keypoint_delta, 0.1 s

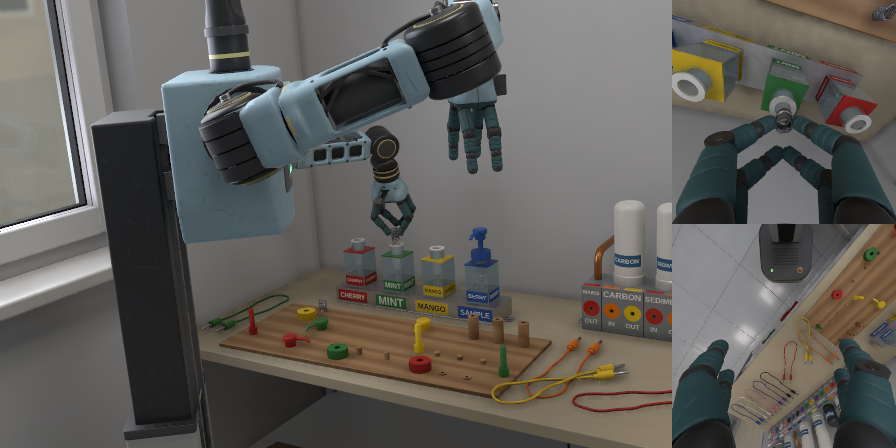R 195 225 1285, 0 100 0, -8 0 100, 112, tips 19 -66 131, 19 66 131, -19 66 131, -19 -66 131. L 102 489 1938, 11 95 29, -93 0 36, 14, tips 19 15 130, 19 -15 130, -19 -7 128, -19 5 128. Base. Camera 1482, -2 24 97, 100 8 0

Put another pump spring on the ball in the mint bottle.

R500500500500500500500500500 L502503500512500495487500505t500493497i500512495m500506497r500494497 B500500500
